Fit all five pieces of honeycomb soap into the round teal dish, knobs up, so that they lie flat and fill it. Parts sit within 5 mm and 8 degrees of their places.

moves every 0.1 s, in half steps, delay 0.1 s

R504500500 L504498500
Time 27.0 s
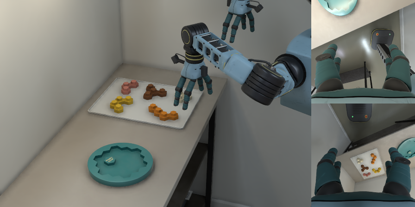C531 R571688692500600500433500426112t519434631i519566631m481566631r481434631e644635716 L526714619500600500567500574112t519566631i519434631m481434631r481566631e569668557

B501500503
B503501509
B507503519
B510504528
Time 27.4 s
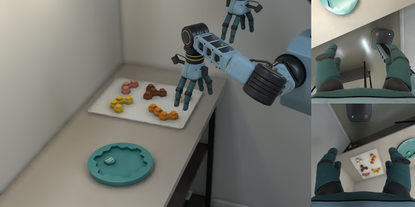C531 R570688691500600500434500425112t519434631i519566631m481566631r481434631e643635717 L526713618500600500566500575112t519566631i519434631m481434631r481566631e570668556

B513506537
B516507546
B519508554
B521509560
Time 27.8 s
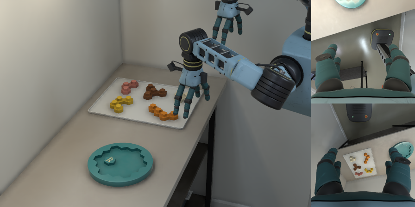C531 R559688683500600500443500418112t519434631i519566631m481566631r481434631e630635717 L524714605500600500557500583112t519566631i519434631m481434631r481566631e574669550

R504498502 B523511566
B525511572
B526512576
B527513578
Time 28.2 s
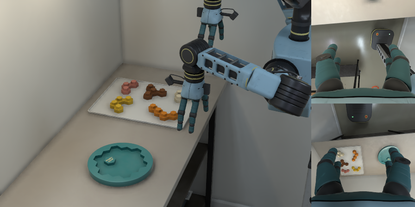C531 R542688668500600500462500408112t519434631i519566631m481566631r481434631e606635716 L524714584500600500538500592112t519566631i519434631m481434631r481566631e584669541

B528513580
B528513581
B528513581
B527513580
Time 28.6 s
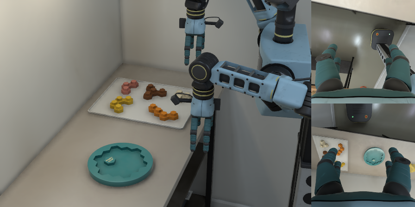C531 R527688646500600500485500401112t519434631i519566631m481566631r481434631e578635708 L530714560500600500515500599112t519566631i519434631m481434631r481566631e598668533

B526512577
B525512573
B524511568
B522510562
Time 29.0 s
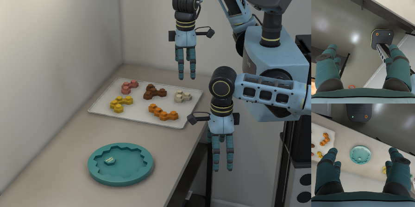C531 R518688622500600500508500400112t519434631i519566631m481566631r481434631e553635694 L541714539500600500492500600112t519566631i519434631m481434631r481566631e614668528

B519508555
B516507548
B514506540
B511505531
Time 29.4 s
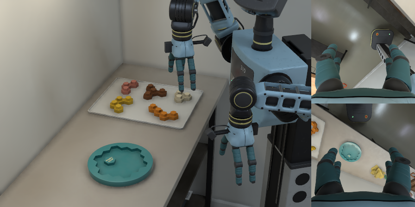C531 R516688604500600500524500403112t519434631i519566631m481566631r481434631e538635680 L551714526500600500476500597112t519566631i519434631m481434631r481566631e626668527

B508503522
B504502513
hold
hold
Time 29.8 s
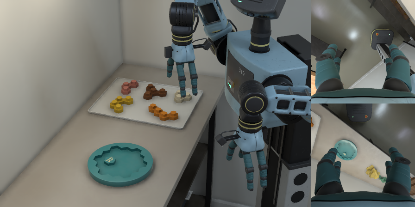C531 R515688598500600500529500404112t519434631i519566631m481566631r481434631e532635673 L555714522500600500471500596112t519566631i519434631m481434631r481566631e631668527

L502498504
hold
hold
R497504516500498500500t500503500i500497500m500497500r500503500
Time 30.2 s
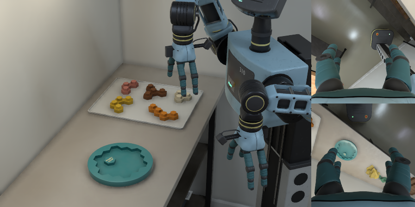C531 R516688598500600500529500404112t519434631i519566631m481566631r481434631e532635673 L555714522500600500471500596112t519566631i519434631m481434631r481566631e631668527

R497508534500496500500t500512500i500488500m500488500r500512500
R493516561500494500500t500512500
R491522583500492500500t500511500i500489500m500489500r500511500
R487530606500490500500t500511499i500490499m500490499r500510499e479500596
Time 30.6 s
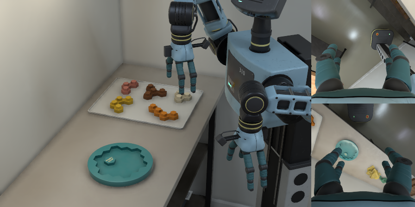C531 R515690604500600500531500405093t519446631i519555632m481555632r481445632e531634678 L555714522500600500471500596112t519566631i519434631m481434631r481566631e631668527

R483534620500488500500t500511500i500489500m500489500r500511500e470512613
R481538628500488500500t500511500i500489500m500489500r500511500e461526624
R480542632502486500500t500512500i500488500m500488500r500512500e461540628
R482544634502486500500t500512500i500489500m500489500r500511500e461554630
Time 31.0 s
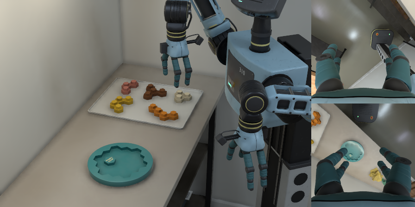C531 R511696623500600499538499407068t519459631i519543631m481543631r481457631e527636696 L555714522500600500471500596112t519566631i519434631m481434631r481566631e631669527

R482544634502486500500t500512500i500489500m500489500r500511500e469566629
R482544634502486500500t500512500i500488500m500488500r500512500e473580627
R482544634502488500500t500505500i500488500m500488500r500512500e483592624
R482546632502488500500t500505500i500494500m500494500r500506500e493606621
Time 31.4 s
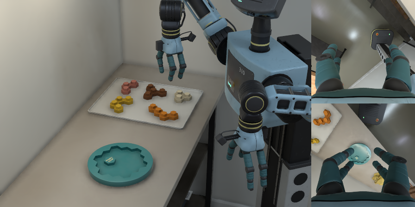C531 R508703645500600499545499411040t519474631i519530631m481530631r481470631e521646718 L555714522500600500471500596112t519566631i519434631m481434631r481566631e631669527

R480548632502488500500t500501500e504616614
R480548632502486500500t500508498i500491497m500491497r500509497
R480548632504486500500t500501499i500498499m500498499r500502499
R482550632504486502500t500499500i500499500m500499500r500501500
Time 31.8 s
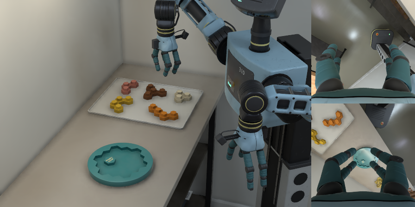C531 R504711666500600498552498415027t519479630i519522630m481522630r481478630e521665738 L555714522500600500471500596112t519566631i519434631m481434631r481566631e631669527

R484552630504488502500t500497501
R482554630504488502500
R482554630504488500500
R481556628504488500500e581624533
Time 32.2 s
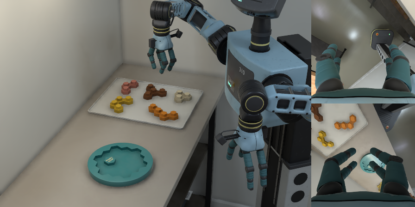C531 R500720688500600499558499419031t519477631i519523631m481523631r481477631e530688752 L555714522500600500471500596112t519566631i519434631m481434631r481566631e631669527

R483558628504488500500e588600520
R483560628504488500500e594574514
R484562630504488500500e599546511
R483564628504488500500e593518508
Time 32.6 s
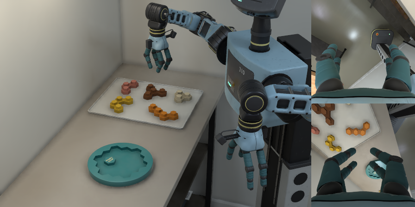C531 R497730708500600498564498423031t519477631i519523631m481523631r481477631e544706757 L555714522500600500471500596112t519566631i519434631m481434631r481566631e631669527

R483566628504488502500e591500506
R485570626504488502500e577478503
R485572624504488502500e569464504
R485576620504488502500e550470502
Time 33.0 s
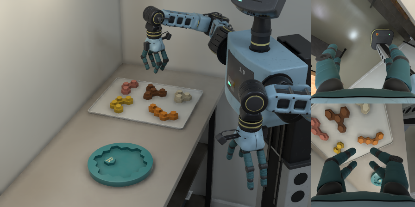C531 R494741728501600498570498428031t519477631i519523631m481523631r481477631e559708758 L555714522500600500471500596112t519566631i519434631m481434631r481566631e631669527

R484582616504490502500e530482499
R484590608504490502500e516496499
R485596602504490502500
R488596587502492502500
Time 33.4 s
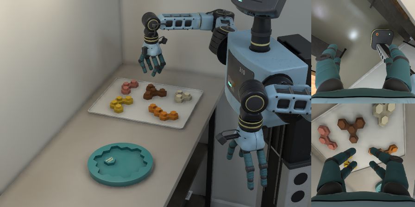C531 R490755747500600499574499433031t519477631i519523631m481523631r481477631e566705758 L555714522500600500471500596112t519566631i519434631m481434631r481566631e631669527

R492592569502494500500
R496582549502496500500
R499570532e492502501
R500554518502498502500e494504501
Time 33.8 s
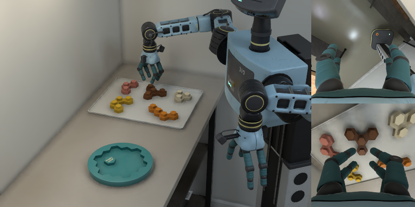C531 R489770758501600499576499436031t519477631i519523631m481523631r481477631e564704758 L555713523500600500471500596112t519566631i519434631m481434631r481566631e631669527

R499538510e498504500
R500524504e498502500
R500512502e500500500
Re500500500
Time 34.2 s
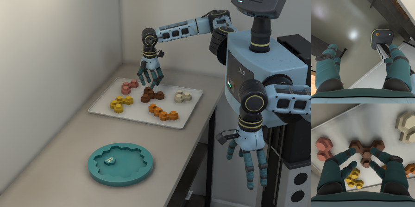C531 R489776759500600500577500436031t519477631i519523631m481523631r481477631e563705758 L555713523500600500471500596112t519566631i519434631m481434631r481566631e631669527

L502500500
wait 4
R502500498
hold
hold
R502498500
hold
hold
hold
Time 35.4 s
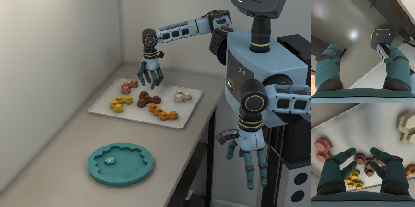C531 R489777759500600500577500436031t519477631i519523631m481523631r481477631e563705758 L555713523500600500471500596112t519566631i519434631m481434631r481566631e631669527

R499494494
R497488484
R489488467500498500500
R481492449
R474498434500496500500
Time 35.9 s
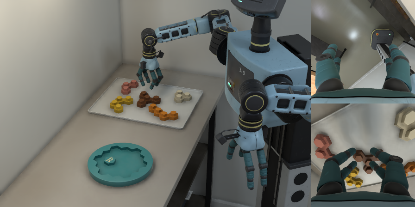C531 R488775756500600500577500436031t519477631i519523631m481523631r481477631e563704758 L555713523500600500471500596112t519566631i519434631m481434631r481566631e631669527

R471502428500496500500
R474506434
R481510445
R487512463498498500500
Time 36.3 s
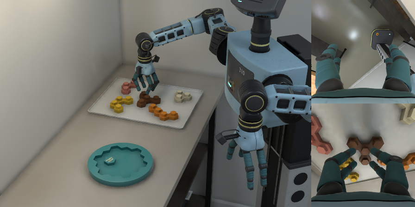C531 R483776745500600501578500438031t519477631i519523631m481523631r481477631e557703759 L555714523500600500471500596112t519566631i519434631m481434631r481566631e631669527

R494512476
R497510488
hold
hold
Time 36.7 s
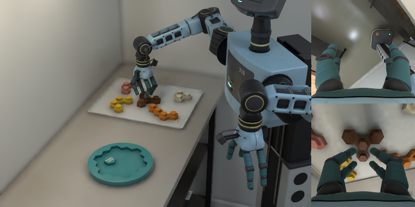C531 R482778741500600500579500438031t519477631i519523631m481523631r481477631e553702758 L555714523500600500471500596112t519566631i519434631m481434631r481566631e631669527

R502502500
Re504506500
R502500500
hold
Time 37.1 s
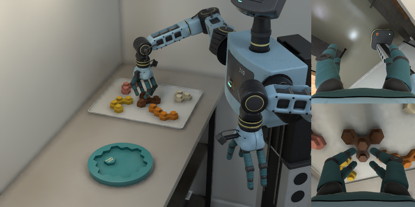C531 R481778741500600500579500438031t519477631i519523631m481523631r481477631e553703758 L555714523500600500471500596112t519566631i519434631m481434631r481566631e631669527

hold
hold
R500510500
R500520500
R502528502502498500500
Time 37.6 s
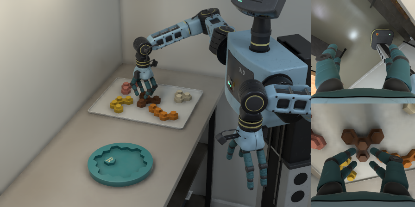C531 R481779741500600500579500438031t519477631i519523631m481523631r481477631e553703758 L555714523500600500471500596112t519566631i519434631m481434631r481566631e631669527

R502528500
R502524500
R502518500
hold
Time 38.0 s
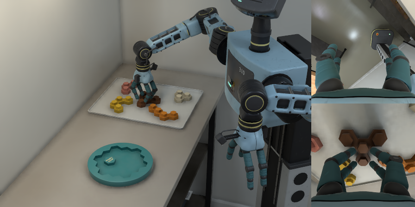C531 R481783741500600500579500439031t519477631i519523631m481523631r481477631e551703758 L555714523500600500471500596112t519566631i519434631m481434631r481566631e631669527

hold
R500500500
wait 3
Rt500505500i500495500m500495500r500505500
hold
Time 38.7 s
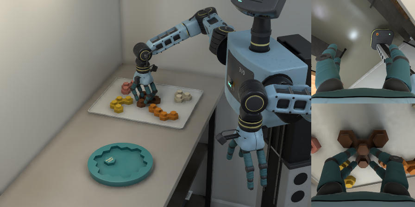C531 R481785741500600501579500439031t519477631i519523631m481523631r481477631e551703758 L555714523500600500471500596112t519566631i519434631m481434631r481566631e631669527

Rt500505500i500495500m500495500r500505500
Rt500501500i500499500m500498500r500502500
R502500500t500504499i500493498m500493498r500507498
Rt500507497i500488496m500488496r500512496
Rt500509497i500486495m500486495r500514495
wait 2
R502496500t500506498i500490497m500489497r500511497
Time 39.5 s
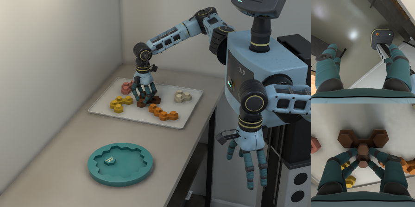C531 R481785741500600500579500439022t518481631i519519631m481520631r481480631e551703758 L555714523500600500471500596112t519566631i519434631m481434631r481566631e631669527

R502486500t500505498i500492497m500491497r500509497
R502472500
R499454490
R498438474
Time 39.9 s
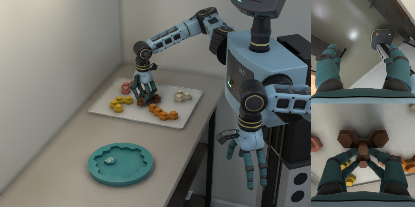C531 R481782741500600501579500439022t518481631i519519631m481520631r481480631e551703758 L555713523500600500471500596112t519566631i519434631m481434631r481566631e631669527

R495434442500502500500e494504499
R490444407t500506498i500489496m500489496r500511496
R487462379500504500500t500507498i500488496m500488496r500512496
R486480363m500487496r500513496
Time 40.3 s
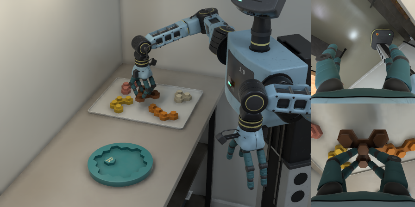C531 R480772731500600501579501438022t518481630i519519631m481520631r481480631e551703758 L555713523500600500471500596112t519566631i519434631m481434631r481566631e631669527

R485490355498504500500
R485496353
R485498353498504500500
R485500353
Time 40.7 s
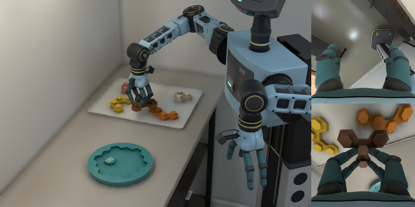C531 R477771707500600501578501437022t518481630i519519630m481520631r481481631e537699755 L555714523500600500471500596112t519566631i519434631m481434631r481566631e631668527

R485500353498504500500e383472432
R485500353e385472422
R485500353498504500500e389474409
R485498353498504500500e397478399
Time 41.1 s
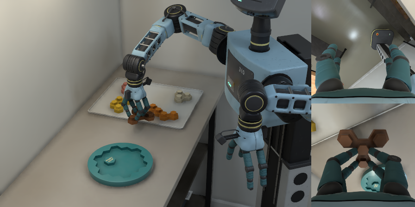C531 R474771683500600501576501435022t518481630i519519630m481520631r481481631e517695745 L555714522500600500471500596112t519566631i519434631m481434631r481566631e631668527

R485498353498504500500e406482390
R485498353498504500500
R485500353
R485500353498504500500
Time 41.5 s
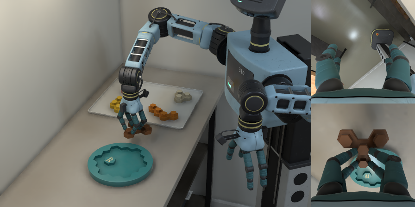C531 R472771658500600501575501434022t518481630i519519630m481520631r481481631e501691727 L555714522500600500471500596112t519566631i519434631m481434631r481566631e631669527

R485502359
R488508371
R490514390496502502500
R492520412
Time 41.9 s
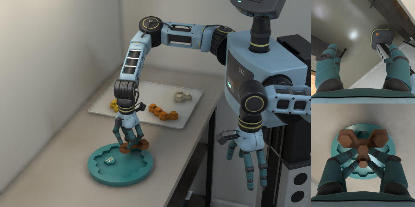C531 R469772635501600502574501432022t518481630i519519630m481520631r481481631e492692706 L555714522500600500471500596112t519566631i519434631m481434631r481566631e631669527

R494524438
R497526462498502500500
R498522480
R499516492
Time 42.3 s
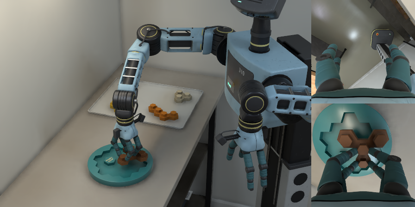C531 R468776625500600501573500432022t518481630i519519630m481520631r481481631e490695695 L555714522500600500471500596112t519566631i519434631m481434631r481566631e631669527

hold
hold
hold
hold
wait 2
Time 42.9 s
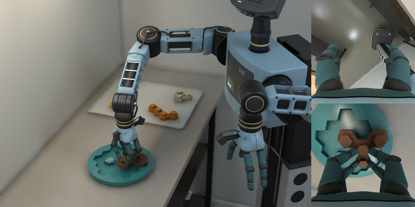C531 R468777624500600500573500431022t518481630i519519630m481520631r481481631e490697693 L555714522500600500471500596112t519566631i519434631m481434631r481566631e631669527

R501500506
hold
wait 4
R500500500
hold
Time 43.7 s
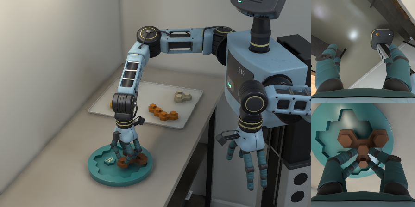C531 R468777625500600500573500431022t518481630i519519630m481520631r481481631e490697694 L555714522500600500471500596112t519566631i519434631m481434631r481566631e631669527

R500502498
R500504498
R500508500
R500510502
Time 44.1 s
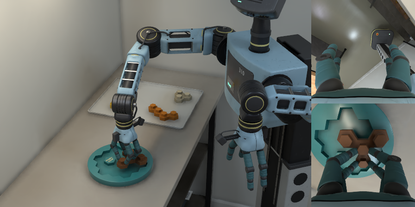C531 R468778624500600500573500431022t518481630i519519630m481520631r481481631e490697693 L555714522500600500471500596112t519566631i519434631m481434631r481566631e631669527

R500512504
R502512504
R502512502
R502512502
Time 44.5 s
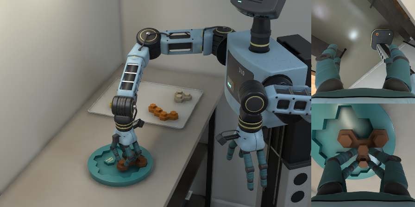C531 R468780624500600500573500431022t518481630i519519630m481520631r481481631e490698692 L555714522500600500471500596112t519566631i519434631m481434631r481566631e631669527

R502512502
R502510502m499486495r499514495
hold
hold
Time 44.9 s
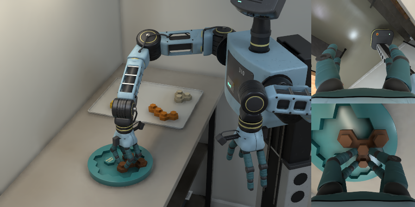C531 R468782624500600500573500431022t518481630i519519630m481520631r481481631e490699692 L555714522500600500471500596112t519566631i519434631m481434631r481566631e631669527

hold
R500500504t500505499i500491498m500490497r500510497
Rt500502499i500497499m500497499r500503499
Rt500499500i500501500m500501500r500499500
Rt500497500i500503500m500503500r500497500
Rt500498500m500502500r500498500
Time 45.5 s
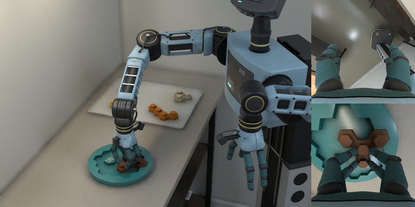C531 R468783624500600500573500431024t518480631i519521631m481521631r481479631e490700692 L555714522500600500471500596112t519566631i519434631m481434631r481566631e631669527

R502500502i500501500
hold
R502498502i500501500
R502492502
R502480502
R503464506500498500500
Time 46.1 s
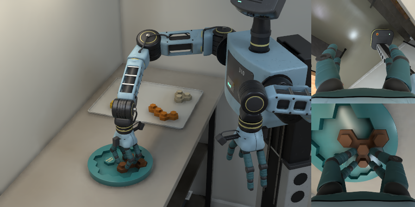C531 R468782624500600500573500431027t518479631i519522631m481522631r481478631e490700692 L555714522500600500471500596112t519566631i519434631m481434631r481566631e631669527

R510454525500496500500t500499500e501470530
R521450550500492500500r500499500e505462556 Le498492500
R536458583500488500500i500501500m500501500
R546472608500484500500
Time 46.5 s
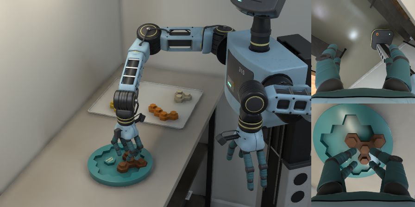C531 R469775628500600500575500434028t518478631i519522631m481522631r481477631e490695696 L555714522500600500471500596112t519566631i519434631m481434631r481566631e631668527

R553484624500482500500t500499500
R556494632500480498500
R556498632500480498500
R558500631502480498500
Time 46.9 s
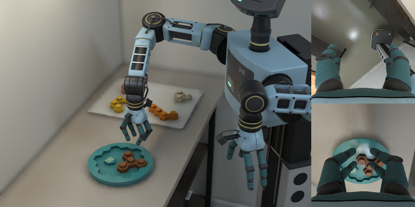C531 R477772648499600499581500442030t518477631i519523631m481523631r481477631e495692716 L555714522500600500471500596112t519566631i519434631m481434631r481566631e631668527

R556500632502480498500
R558500631502480498500
R558500631502480498500
R558500631502480500500
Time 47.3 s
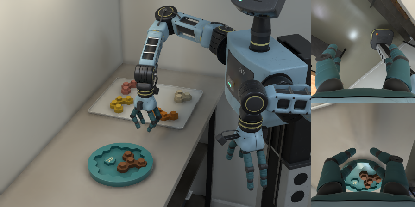C531 R486772670500600499587500451030t518477631i519523631m481523631r481477631e508693737 L555714522500600500471500596112t519566631i519434631m481434631r481566631e631668527

R558502631502480500500
R558502631502480500500
R558500631502478498500e676544561
R558500631502478498500e680544538
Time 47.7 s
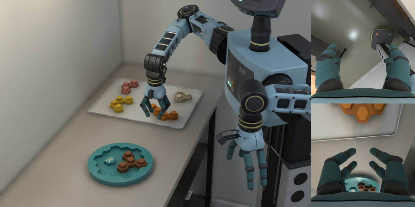C531 R495772692499600499592500462030t518477631i519523631m481523631r481477631e532698753 L555714522500600500471500596112t519566631i519434631m481434631r481566631e631668527

R558500631502480498500e682540518
R560502629502480500500e674530496
R560502631502480500500
R558502631504480500500
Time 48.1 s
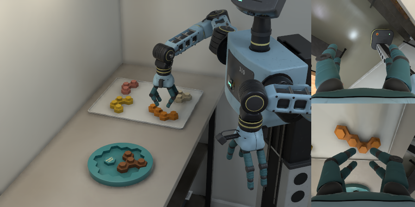C531 R504772713499600499596500473030t518477631i519523631m481523631r481477631e562705758 L555714523500600500471500596112t519566631i519434631m481434631r481566631e631668527

R558502633504480500500e623490465
R556502632504480500500e603476465
R553506624502482500500e578454471
R548510610502484498500e551436483
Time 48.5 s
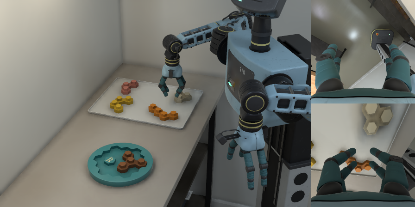C531 R513773734499600499599500484030t518477631i519523631m481523631r481477631e584704753 L555714522500600500471500596112t519566631i519434631m481434631r481566631e631668527

R538516591502486500500e521432490
R529520572502490500500e508444495 Le500502498
R518522549502492500500e498456500
R513522529e490470503
